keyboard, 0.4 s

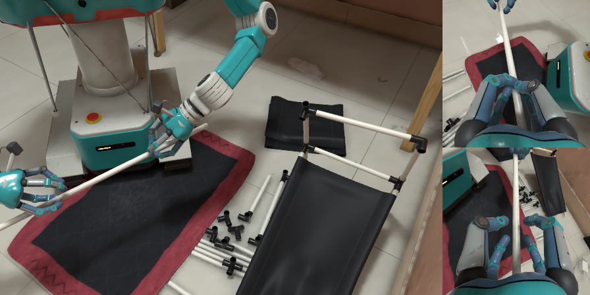R -371 655 480, 78 57 27, 13 28 -95, 36, tips 0 -26 123, 25 0 122, 0 24 122, -25 0 122. L -179 651 612, -74 61 -27, -67 -62 41, 1, tips 0 -2 119, 7 0 118, 0 -17 122, -11 0 121. Camera 947, -1 73 69, 100 1 0

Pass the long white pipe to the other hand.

R> d3 f2 w1 x4 thumb 0 5 0 index -4 0 0 middle 0 -5 0 ring 5 0 0 L> x1
